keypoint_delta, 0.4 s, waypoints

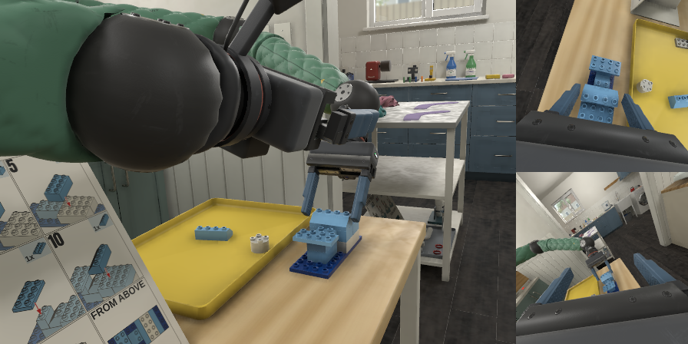R 49 37 424, 55 12 83, 76 33 -56, 110. L 104 245 683, -33 77 -55, -86 0 51, 76. Base. Camera 314, -2 24 97, 100 7 0

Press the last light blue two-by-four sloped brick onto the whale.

R501502500501499500500500500 L444470521499500495512500499 B500500500
